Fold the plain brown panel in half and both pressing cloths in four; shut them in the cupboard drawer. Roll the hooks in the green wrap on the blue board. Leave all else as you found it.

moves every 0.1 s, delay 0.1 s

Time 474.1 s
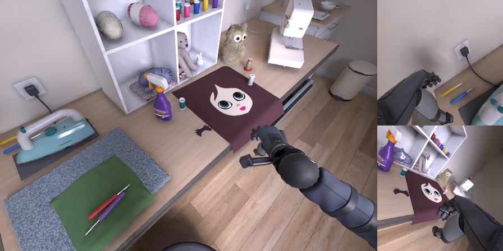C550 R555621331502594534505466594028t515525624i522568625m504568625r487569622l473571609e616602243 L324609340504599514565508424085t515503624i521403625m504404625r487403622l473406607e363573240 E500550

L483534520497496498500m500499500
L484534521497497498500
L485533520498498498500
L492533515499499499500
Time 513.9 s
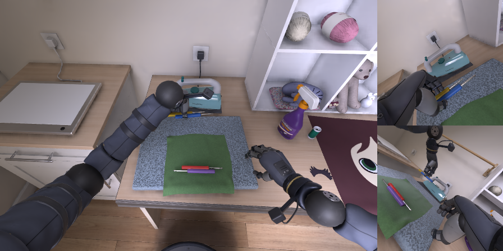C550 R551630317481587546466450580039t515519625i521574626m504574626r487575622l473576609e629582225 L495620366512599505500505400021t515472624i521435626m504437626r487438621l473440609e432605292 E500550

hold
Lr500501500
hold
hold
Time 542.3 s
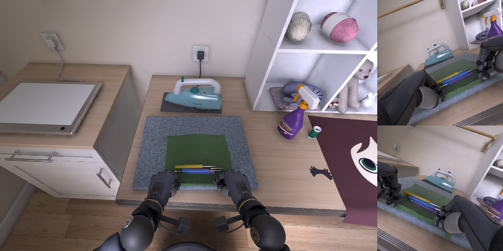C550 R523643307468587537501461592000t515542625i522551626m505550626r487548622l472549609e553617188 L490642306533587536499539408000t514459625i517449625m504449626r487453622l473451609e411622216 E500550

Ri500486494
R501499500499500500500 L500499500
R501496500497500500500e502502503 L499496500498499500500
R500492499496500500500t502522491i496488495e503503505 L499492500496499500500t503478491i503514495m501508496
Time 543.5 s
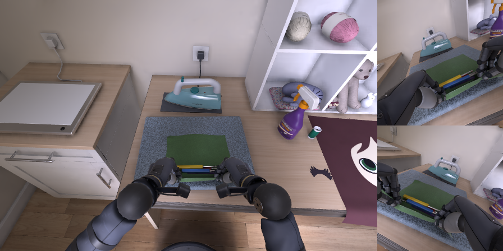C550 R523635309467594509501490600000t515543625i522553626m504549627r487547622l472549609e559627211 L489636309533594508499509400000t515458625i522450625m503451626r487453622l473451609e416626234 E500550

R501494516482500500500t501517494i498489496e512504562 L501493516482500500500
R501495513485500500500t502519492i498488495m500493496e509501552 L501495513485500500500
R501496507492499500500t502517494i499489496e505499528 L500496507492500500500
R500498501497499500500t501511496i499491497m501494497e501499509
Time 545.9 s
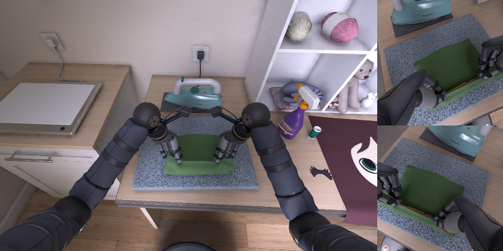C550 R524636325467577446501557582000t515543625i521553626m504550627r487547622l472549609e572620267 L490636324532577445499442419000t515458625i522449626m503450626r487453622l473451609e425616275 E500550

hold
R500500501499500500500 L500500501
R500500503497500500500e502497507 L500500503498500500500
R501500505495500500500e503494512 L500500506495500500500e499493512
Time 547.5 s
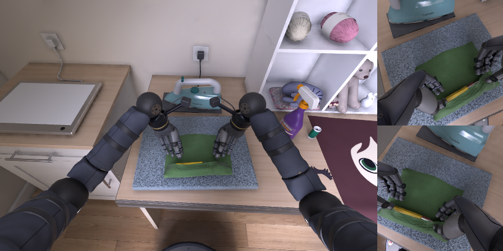C550 R524635331467573440501564577016t515532624i521562625m504563625r487563621l472564609e579613277 L490635331532573440499436423017t515469624i521437626m504437625r487437622l472435609e423609284 E500550

R500492505508500500500t500494500i500505500m500505500r500505500l500506500e508498499 L500493505508500500500t500505500i500495500m500495500r500495500l500495500
R500488500513500500500t500496500m500503500r500503500l500503500 L500488501513500500500
R500486498515500500500t500494500i500506500m500506500r500506500l500505500 L500485498515500500500t500506500i500495500m500495500r500495500l500495500
R500487498516500500500t500497500i500503500m500503500r500503500l500503500 L500486497515500500500t500504500
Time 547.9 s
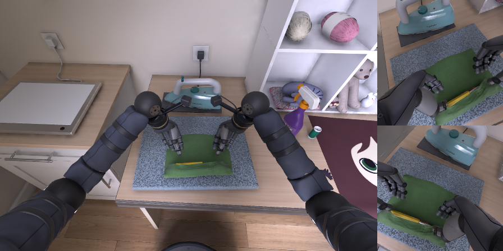C550 R524631333467581451501552585026t515526624i521568625m504568625r487568622l472570609e583611276 L490631333532581451499448415027t515474624i521432625m504432625r487431622l473429609e421609284 E500550

R499492495515500501500t500495500i500504500m500504500r500504500l500505500 L501492495515500499500t500504500i500496500m500496500r500496500l500496500
R497496492515500501500i500503500m500503500r500503500 L503496492516500498500t500504500i500496500m500496500r500496500l500496500
R497497490516500501500t500496500i500504500m500504500r500503500l500503500 L504498490516500498500
R497497490516500501500t500497500i500503500m500503500r500503500l500503500 L504498490515500499500t500504500i500497500m500497500r500497500l500497500
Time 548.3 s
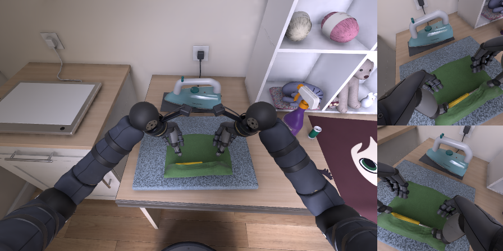C550 R524628332467590471500531595036t515521624i521573625m504573625r487573622l472575610e587614269 L491628332533590471499469405038t515479624i521427625m504427625r487426622l472424609e416611279 E500550

R497498490515501502500t500497500i500503500m500503500r500503500 L503498490515499499500
R497499490515500502500t500497500i500503500m500503500r500503500l500503500 L504498490515500499500t500503500i500497500m500497500r500497500l500497500
R497499490515500501500 L504499490516500498500
R497499490516500501500t500497500i500503500m500503500r500503500l500503500 L503499490516500498500t500503500i500497500m500497500r500497500l500497500
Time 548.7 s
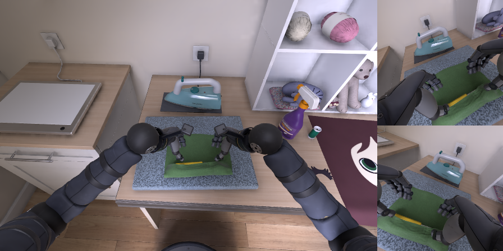C550 R522628328465593492500508600044t515518624i521576625m504577625r487577622l472579610e591617259 L493628329535593492499492400044t515483624i521424625m504423625r487423622l472421609e412615271 E500550

R496499490516500501500 L503499490515500499500
R497499490515500501500t500497500i500503500m500503500r500503500l500503500 L504499490515500499500t501503500i500497500m500497500r500497500l500497500
R497499491515500502500 L504499491516500498500
R497499491514500502500 L503499491515500498500e492503480
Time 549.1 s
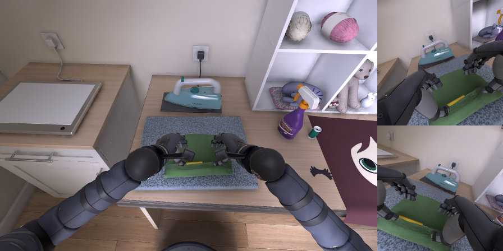C550 R521627325464592514500485599050t514515624i521580625m504580625r487580622l472582610e594618246 L494627325537592513499515401050t515486624i521420625m504420625r487420622l472418609e409618262 E500550

R498499494509500501500 L502499494509500499500t500501500e495501489
hold
hold
hold
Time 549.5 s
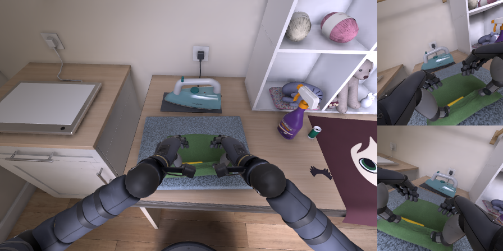C550 R520627324462589524501474597051t514514624i521580625m504580625r487581622l472583610e595619238 L495627324538589524499526403052t515487624i521420625m504419625r487419622l472417609e407619256 E500550

R501507495500501499500t501497500i500503500m500502500r500503500l500503500 L496507494500500501500t500503500i500498500m500498500r500497500l500498500
R501514490500501498500t501496500m500503500r500504500l500504500 L493514487500499502500t500504500i500496500m500496500r500496500l500496500
R501517487500501497500t500495500i500504500m500504500r500505500 L492517484500499503500t500504500i500495500m500496500r500496500
R501516489m500503500l500502500 L493516485t500503500m500497500r500497500l500497500
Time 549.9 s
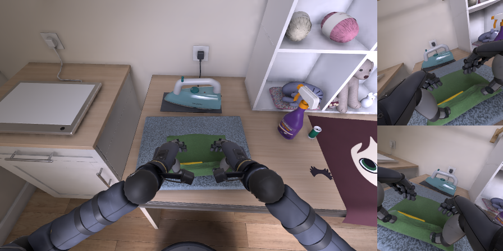C550 R521631321464590524501474597056t515511624i521583625m504583625r487584622l472586610e595619235 L493630320536590524499526403058t515490624i521417625m504417625r487416622l472414609e405619253 E500550

R501515494500500499500t500497500i500502500m500503500l500502500 L496515491m500498500
R501514498i500502500 L498514496t500502500i500499500m500498500
R500512500 L500513499
R500511500 L500511500
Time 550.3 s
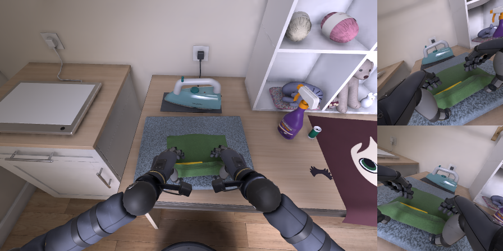C550 R521637319466591524501474597063t515508624i521586625m504586625r487586622l472589609e595619229 L491638317535591524499526403063t515492624i521414625m504414625r487414622l472411609e403619247 E500550

R500507502 L500506503
R500502504e502499505 L500502506m500501500
R500500506 L501500507
R501500506i500499500 L501500508t500499500
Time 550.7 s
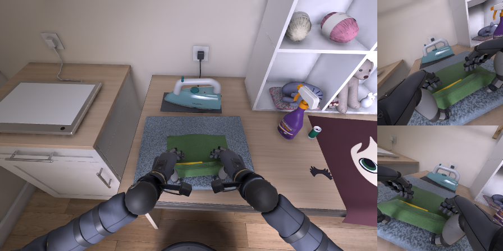C550 R521639320466591525501474597063t515508624i521586625m504586625r487586622l472589609e595619230 L491639319535591524499526403064t515493624i521414625m504414625r487414622l472411609e403619247 E500550

R500500505 L500500507
R500499505t500501500l500499500 L500500506i500501500
R500500505m500499500l500501499 L500500506
R500500505 L500500507e500498508
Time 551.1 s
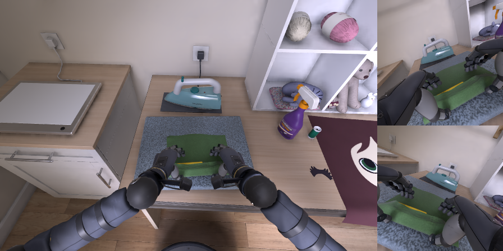C550 R521639322466591524501474597063t515508624i521585625m504586625r487586622l472588610e595619232 L492639321535591524499526403063t515492624i521414625m504414625r487414622l472411609e404619249 E500550

Rl500500499
R500500501l500499500
hold
hold
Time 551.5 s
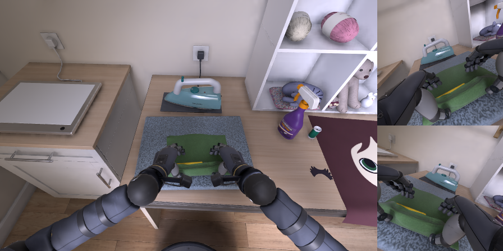C550 R521639323466591524501474597062t515508624i521585625m504585625r487586622l472588609e595620233 L492639323535591524499526403062t515492624i521415625m504414625r487414622l472411609e404619251 E500550

R500498499502500500500t500503500i500497500m500497500r501497500l500497500 L500498499502500500500t500497500i500503500m500503500r500503500l500502500
R500497498504500500500t500505500m500499500r501493500l500494500 L500497499504500501500t500494500m500501500r500506500l500507500
R500496497505500500500t500503500i500496500m500497500r500497500l500496500 L500496498505500500500t500496500i500503500m500503500r500503500l500501500
R500496497505500500500t500504500i500495500m500495500r500495500l500494500 L500496497505500500500t500497500i500502500m500501500r500505500l500505499
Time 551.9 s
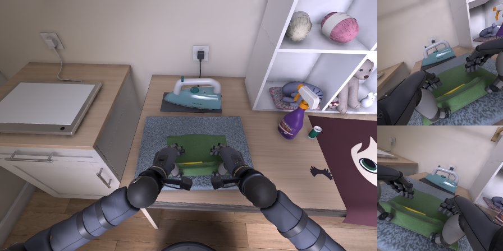C550 R521638323466590528501471596056t515511625i521583625m504584625r488581622l473583609e595620232 L492638323534590527499529404057t515488624i521417625m504416625r487418622l473417610e404619250 E500550

R500497498505500500500t500504500i500495500r500496500 L500496497505500500500t500491500i500505500m500504500r500505500l500505499
R500497498505500500500t500504500i500495500m500495500r500495500l500494500 L501497498505500500500t500496500i500505500m500505500r500505500
R500496498506500500500t500504500i500495500m500495500r500495500 L500497498506500500500t500496500i500505500m500505500r500505500l500504500
R500497498506500500500t500504500i500495500m500495500r500495500l500495500 L500497497506500500500t500497500i500505500m500505500r500506500l500506500
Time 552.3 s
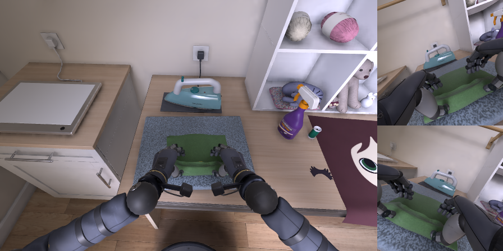C550 R521637322466588534501464593046t515516625i521577625m504578625r488577622l473577609e594620228 L492637322535588534499537407046t515482624i521422625m504421625r487423622l473421609e403619247 E500550

R500497498506500500500t500504500i500495500m500495500r500495500 L500497497505500500500i500505500m500505500
R500498498505500500500t500504500i500495500m500495500r500495500l500495500 L500498498505500500500t500496500i500505500m500505500r500505500l500505500
R500498498505500500500t500505500i500496500m500495500r500496500 L500498498505500500500t500496500i500505500m500505500
R500498498504500500500t500505500 L500498498504500500500t500496500i500504500m500505500
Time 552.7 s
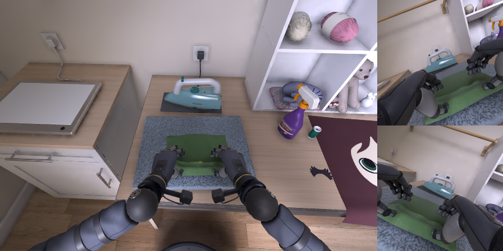C550 R521635322466584542500456590035t515520625i521570625m504571625r488570622l473572609e594620223 L492635321534584541499544410036t515479624i521429625m504427625r487430622l473428609e403620243 E500550

Rt500502500m500499500r500496500l500496500 Lt500499500i500501500m500501500r500503500l500503500
R500500500501500500500t500508498i500495499m500497499r500494500l500495500 L500500500501500500500t500493498i500504499m500502499r500505500l500505500
R500500500t500503499i500499500m500499500r500497500l500497500 Lt500498500i500501500m500502500r501500500l499500500
Rt500508498i500497499m500497499r500497500l500497500 L500500500t500495499i500503499r500503500l500503500
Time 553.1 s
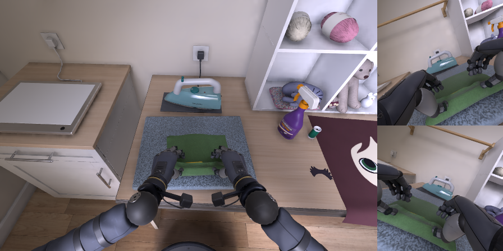C550 R521635322466583544500453588025t516527624i521566625m504568625r488565622l473567609e593620221 L492635321535583543499547412027t515473623i521433625m504430625r487434622l473432609e403620242 E500550

Rt499498501i500502501m500501501r500504500l500504500 Lt501490498i500505499m500503499
Rm500501500 Lt500502500i500499500m500500501r500498500l500498500
Rr500504500 Lt499505501i500497501m500499500
Rt500496500i500502500m500502500r500503500l500503500 Lt499509502i500494501m500497501r500494500l500494500
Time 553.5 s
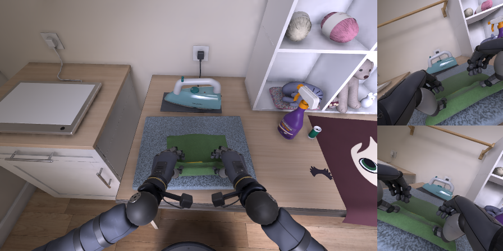C550 R521635322466583544500453588026t515527624i521568626m504568625r488568622l473570609e593620221 L492635321534583543499547412022t516470623i521435625m504432625r487434622l473431609e403620242 E500550

R501498504498501499500i500503500m500503500r500503500l500503500 L499498504498499500500
R502495509495501499500i500502500m500502500r500502500l500502500 L498495508495499501500t500503500i500497500m500498500
R502493512493501498500t500496500i500504500m500503500r500504500l500504500 L497493511493499502500t500504500i500497500m500497500r500497500l500497500
R502494512493500498500t500497500i500502500r500503500l500503500 L497493512493498503500t500502500i500498500m500498500r500499500l500499500
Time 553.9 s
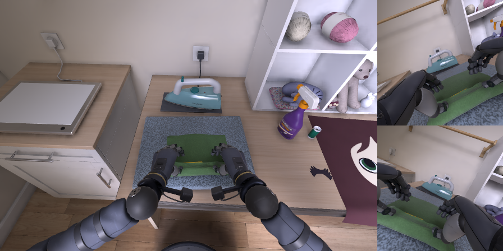C550 R522634324467585541501457590032t515523624i521570626m504571625r488571622l473573609e593620225 L491634323533585540499543410032t515477624i521429625m504430625r487429622l473427609e404620244 E500550

R502493511493500498500t500495500i500504500m500504500r500504500l500504500 L497493511493498502500t500504500i500496500m500496500r500496500l500496500
R503493510493500498500t500498500i500502500r500502500l500502500e503497527 L497493510493499502500t500502500i500498500m500498500r500498500l500498500e503496520
R502495512493500498500t500496500i500505500m500505500r500504500l500504500e502497526 L498496512493500502500t500505500i500495500m500495500r500495500l500495500e502495521
R501499514493500499500t500498500i500502500m500502500r500502500l500502500e499498524 L500499514493500501500t500502500i500498500m500498500r500498500l500498500e504496519
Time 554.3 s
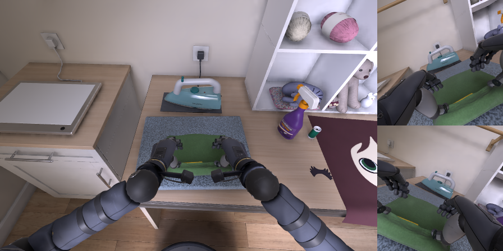C550 R523631328470590532500467594040t515519624i521574626m504575625r488575622l473577609e594620236 L490631327530590531500533406040t515480624i521426625m504426626r487425622l473423609e405619252 E500550

R500501514493500500500t500495500i500505500m500504500r500505500l500505500e497499522 L500501514493500500500t500505500i500495500m500495500r500495500l500495500e505497517
R501501514493500500500t500498500i500502500m500502500r500502500l500502500e497498522 L500501514493500500500t500502500i500498500m500498500r500498500l500498500e505497516
R501501514493500500500t500495500i500505500m500505500r500505500l500504500e496498522 L500502514493500500500t500506500i500495500m500495500r500495500l500495500e505496516
R500501515493500500500t501498500i500502500m500502500r500502500l500501500e496498521 L501501514493500500500t500502500i500498500m500498500r500498500l500499500e505495516
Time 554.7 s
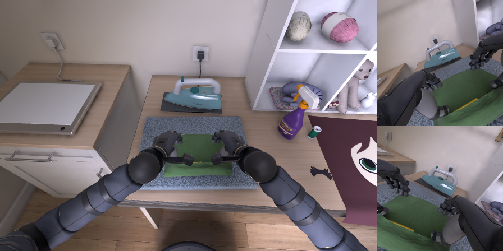C550 R523632334471593522500477597048t514515624i521579626m504579625r488579622l473581609e593619245 L490632333529593522500523403048t515485624i521421625m504421626r487421622l473419609e407618260 E500550

R500501515493500500500t501494500i500505500m500505500r500505500l500503500e495497521 L500501515493500500500t500505500i500495500m500495500r500495500l500497500
R500501514493500500500t500498500i500502500m500502500r500502500e495497520 L500501515493500500500t501502500i500498500m500498500r500498500
R500502513495500500500t500495500i500505500m500505500r500505500l500504501e496498516 L500502513495500500500t501505500i500495500m500495500r500495500l500496500
R501504512497500500500t500498500i499502500m500502500r500502500l500502500 L500504512497500500500t500502500i500498500m500498500r500498500
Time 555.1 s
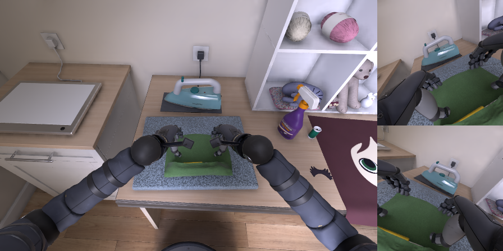C550 R523633340471595512500487599057t515511624i522583626m504583625r488583622l473585609e592618254 L490633339529595512499513401057t515489624i521417625m504417626r487417622l473415609e410615267 E500550

R501505511497500500500t500495500i499505500m500505500r500505500l500504499 L500505511498500500500t500505500i500495500m500495500r500495499l500497500
R500505512t500498500i500502500m500502500r500502500l500502499 L501505511497500500500t500502500i500498500m500498500r500498499l500499500
R500506512498500500500t500495500i500505500m500505500r500505500l500506499 L500505512t500506500i500495500m500495500r500495500l500495499
R500506512497500500500t500497500i500502500m500502500r500502500l500503500 L500505512498500500500t500502500i500498500m500498500r500498500l500499500
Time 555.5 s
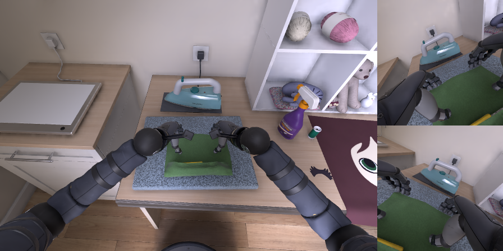C550 R523635345471595508500491600065t515507624i521588626m504587625r487588622l473589609e590617259 L490635344529595508499508400065t515493624i521413625m504413626r487412621l473412609e411614271 E500550

R500505511497500500500t500495500i500505500m500505500r500505500l500504499 L500506511497499500500t500505500i500495500m500495500r500495500l500495498
R500505511498500500500t500496500 L500506511
R500506508 L500506509499500500500
R501507504 L500507505
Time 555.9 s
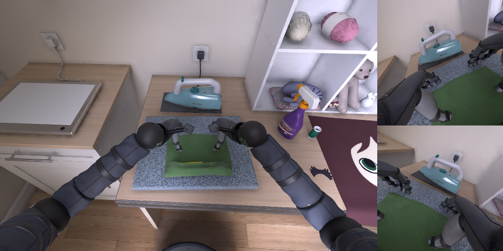C550 R523637349470595504499495600076t515502624i521593626m504592625r487593622l473594608e588616263 L490637348529596505500505400075t515498624i521408625m504408626r487407621l473409608e414614273 E500550

R501508502 L500507502t500501500
R500508502499501499500 L500508501499500500500
R499507502 L500508501
R500507502500500500500 L500508502
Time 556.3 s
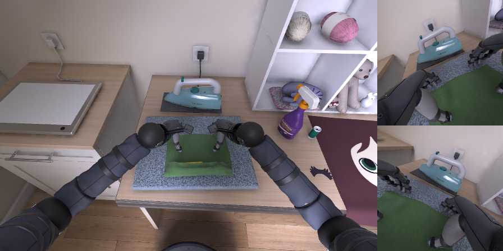C550 R523640350471596504500496600077t515501624i521593626m504593625r487593622l473594607e587617263 L490641350529596504500504400077t515499624i521407625m504407626r487407621l473409608e414614273 E500550

R500505501 L500505501
R500502500
hold
hold
R500501500 L500501500
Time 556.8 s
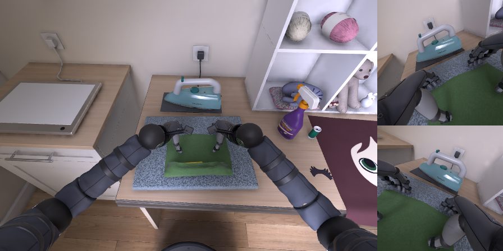C550 R524642351471596504500496600077t515501624i521593626m504593625r487593622l473594607e587617263 L490642350529596504500504400077t515499624i521407625m504407626r487407621l473409608e414614273 E500550

R500502500 L500502500
R500503500 L500503500
R500503499t500502500i500498500m500498500r500498500l500499501 L500503500r500502500l499498500
R500502498t500506501i500499500m500499500 L500502499t500494500i500503500m500501499
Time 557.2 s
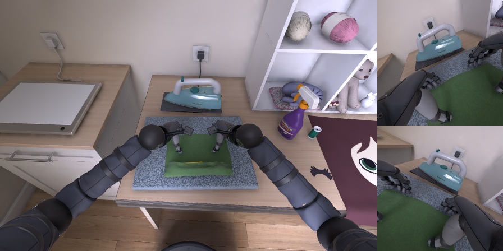C550 R524643351471596504500495600076t515501624i521593626m504593625r487593622l473594607e587617263 L490643350529596504500504400077t515499624i521407625m504407626r487407621l473409608e414615273 E500550

R500502498t500513500i500496500m500497500r500496500l500497501 L501502498500500500500t500486501i500507501m500503500r500504500l499501500
R500502497t501521499i500491500m500494499 L500502497t501477499i499512500m500506499
R500502497500500500500t501530496i500485500m500491499r500494500l500496501 L500502497500500500500t502470496i499516499m500510499r500507500l500505501
R500502497t501524496i500485499m500489499r500490500l500493501 L500502498t501474495i500514498m500511499r500508500l500507501
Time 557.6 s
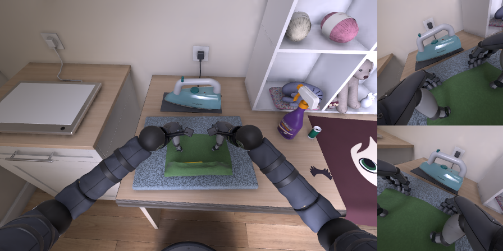C550 R524643350471596505500495600053t516518624i521585626m504588625r488592622l473591608e587617262 L490643349529596504500505400053t516482625i521417626m504412625r487410621l472410608e414615272 E500550

R500502497t499486501i500502500m500498501r500492500l500497500 L500502497i500511498m500510499r500509500l500507501
R500502497i500507500r500493500 L500502496500500500500t500501500i500502500m500505500r500508501
R500502497t499484502i500503500m500499501r499490500l500497500 L500502496t499514503i500496501m500501501l500503500
R500502497500500500500t500493500i500500499m500499500r499493500l500498500 L500502497t498524503i500489501m500495501r500501500l500499500
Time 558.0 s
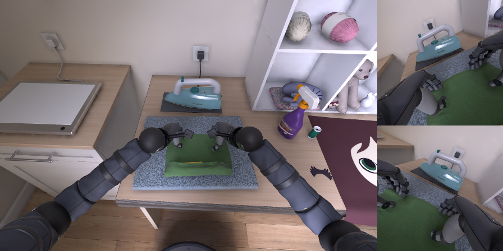C550 R523643349471596505500494600053t515515624i521583626m504583625r488584621l473587609e587618261 L490643348529596506500506400025t517466621i520428624m504423624r488417622l473417610e414615271 E500550

R501502497t500499500i500497500m500497500l500497500 L500502497t499516503i501495501m500499501r500505500l500501500
R501502496t500505500m500499500r500495500l500494500 L500502496t499510501i500496500m500499500r500503500l500499500
R500502496t500512499i500496500m500498500r500496500 L499502496500500500500t500501500i500501500m500502500r500506500l500503500
R500502497t501520497i500491499m500495499 L499502497t500499500i500501500r500506500l500502500
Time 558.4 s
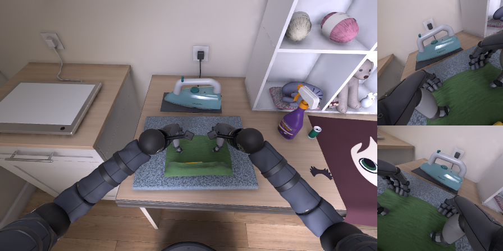C550 R524643348471596506500494600049t516516624i521580626m504580625r487579621l473580609e588618260 L490643347529595506500506400050t515485624i521421625m504421625r488418622l473418609e414615271 E500550

R500502497t501521496i500489499m500493499r500495500l499497500 L500502498t500498500m501500500
Rt499491501i500501500m500499500r500500501l499502500 L500502498t500494500i500502500m500501500r500506500l500505500
Rr500501500l500503500 Lt500490499i500505500m500502500
Rr500501500 Lt500492499i500504500
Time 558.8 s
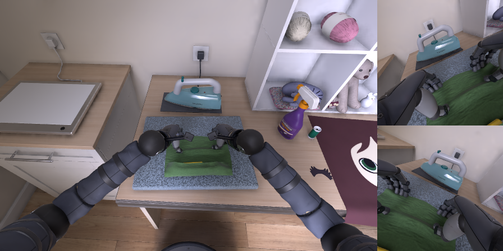C550 R523643347471596506500494600033t516527623i521574625m504576625r488578622l472579609e588618259 L490643347529595506499507400044t515481624i521423625m504422625r488423622l473422610e413616270 E500550

Lt500501500i500501500r499505500l500503500
Rt500497500i500501500 Lt500508501i500497500m500499500r499497500l500496500
R500500500500500500500 L500500500500500500500r499496500
Lr500495500
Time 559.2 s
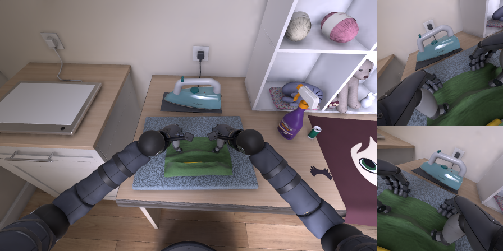C550 R523643347471596506500494600045t515517624i521577625m504577625r488578621l473581609e588618259 L490643346529596506499507400043t515481624i521424625m504423625r488425621l473422610e413616270 E500550

Li500499500
Lr500499500
Lr500501500
hold
R500501500 L500501500t500501500
R501502500501500500500 L500502500501500500500
R501503500502500500500 L500503499502500500500
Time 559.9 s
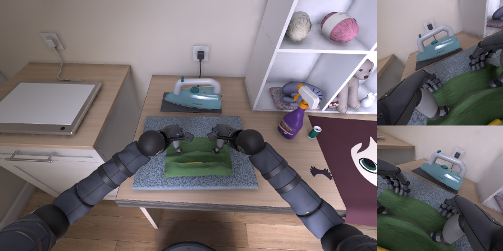C550 R523643347471596506500493600046t515516624i521578625m504577625r488578621l473581609e588618259 L490643347529595506499507400047t515484625i521423625m504422625r488421622l473420609e413616270 E500550

R501504500502501501500
Rt499500500 L500504500501499500500t499501500
hold
L500504500500500500500
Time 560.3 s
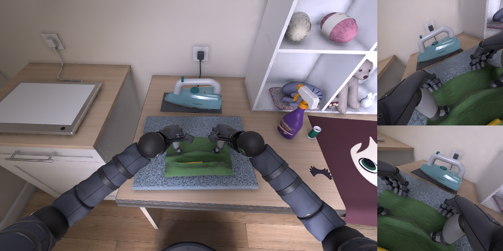C550 R524643348470595508501491600047t516515624i521578625m504577625r488578622l473581609e588619258 L490643347529595509500509400047t515484624i521423625m504422625r488421622l473420609e413616269 E500550

hold
Rt499502500i500499500m500499500r500498500l500498500 Lt499499500i500502500m500501500r500502500
Rt499504500i500498500r500494500l500494500 L500504501t500495500i500503500r500506500l500505500
R500504502501500499500t500512499i500495500m500497500 L500504502501500500500t501487498i500507499m500503499
R500504503502500499500t501520497i500491499m500495499l500496500 L500504503t501476495i500511498m500506499r500504500l500505500
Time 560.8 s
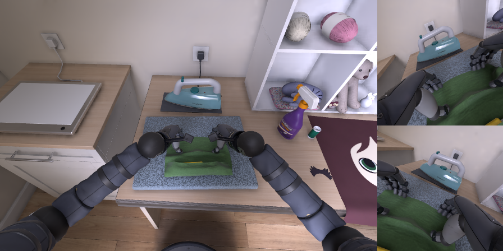C550 R524643347470595508501491600045t516516624i521576625m504577625r488575622l473577609e588618258 L490643347530595508500509400044t515483624i521425625m504423625r488425622l473423610e413616269 E500550

R500504504502500500500t502529492i500486497m500492498r500497500l500497500 L500504504502500500500t502472492i500514497m500508498r500503500l500504500
R500503503t501523493i500486497m501491498r500496500l500495500 L500503503i500512498m500508499r500504500l500505500
R500503502501500500500t498489503i500503501m500501501r500500501l500498500 L500503502t498514505i500496502m500499502r500500501l500501500
R500503503t498481506i500507503m500501502r500500501 L500503503501500500500m500499502r500500501l500500499
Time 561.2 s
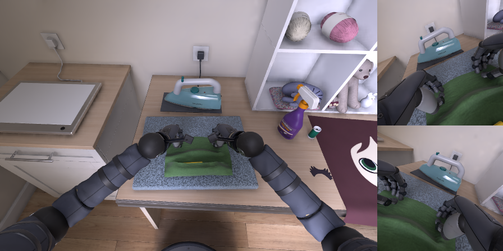C550 R524643349471595511500489599004t517544618i521561623m504567623r488569621l473571609e588619258 L490643348530595511500511401004t518455617i521440623m504432623r488431621l473429609e413616269 E500550

Rr499502501 Lt498518505m500500501l500499500
R500503502500500501500 L501503502r499498501
Rt499494501r499503501 L501503501t500507501m500501500r499498500
Rr500503501 Lt500507501
